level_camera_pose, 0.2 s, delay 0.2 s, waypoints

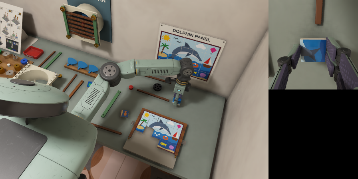R 278 989 788, 0 100 0, 37 0 93, 44. Base. Camera 1040, 3 76 65, 100 -4 0
R570747447500600500537500593044 B500500500

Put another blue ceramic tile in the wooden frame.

R565743441500600500566500575039
